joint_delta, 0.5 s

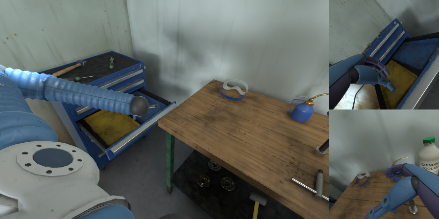R joints 52 42 -37 109 -115 54 -101, 766 -98 1123, 4 89 -45, 99 -9 -9, 116, tips 15 -27 139, 23 111 142, 6 111 142, -11 111 137. L joints 52 93 -75 135 25 -100 122, 434 628 898, 9 30 -95, -28 -91 -32, 30, tips 14 -19 144, 23 -64 142, 6 -64 142, -10 -65 137. Torso joints 391. Head 41 37. Camera 69 59 1450, 58 52 -62, 66 -75 -2

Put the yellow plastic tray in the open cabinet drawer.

L501493505509486481491533t500516499i500484500m500484500r500484500
